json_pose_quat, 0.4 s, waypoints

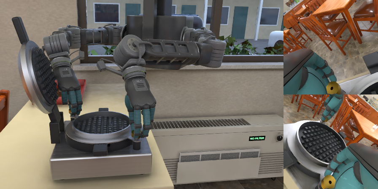R 696 15 969, 1 1 -100, 55 83 1, 21, tips 15 28 124, 24 64 125, 7 65 125, -10 43 55. L 740 272 971, 0 0 -100, -64 -77 0, 22, tips 15 -29 124, 24 -65 125, 6 -65 125, -11 -43 56. Base. Camera 1284 560 1261, -85 -43 -29, -46 89 2
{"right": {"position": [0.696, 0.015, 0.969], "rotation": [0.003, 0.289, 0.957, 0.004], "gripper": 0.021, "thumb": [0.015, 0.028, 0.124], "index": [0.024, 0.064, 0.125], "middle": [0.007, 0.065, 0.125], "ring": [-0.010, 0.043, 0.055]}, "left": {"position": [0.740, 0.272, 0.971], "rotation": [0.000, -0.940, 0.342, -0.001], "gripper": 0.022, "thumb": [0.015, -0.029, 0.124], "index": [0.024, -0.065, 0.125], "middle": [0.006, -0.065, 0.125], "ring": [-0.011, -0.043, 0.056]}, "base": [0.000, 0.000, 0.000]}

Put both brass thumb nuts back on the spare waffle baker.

{"right": {"position": [0.696, 0.015, 0.962], "rotation": [0.004, 0.351, 0.936, -0.001], "gripper": 0.006, "thumb": [0.018, 0.049, 0.118], "index": [0.022, 0.053, 0.122], "middle": [0.006, 0.055, 0.121], "ring": [-0.010, 0.043, 0.056]}, "left": {"position": [0.740, 0.273, 0.966], "rotation": [0.001, -0.915, 0.403, -0.002], "gripper": 0.007, "thumb": [0.017, -0.048, 0.117], "index": [0.022, -0.055, 0.122], "middle": [0.006, -0.057, 0.121]}}
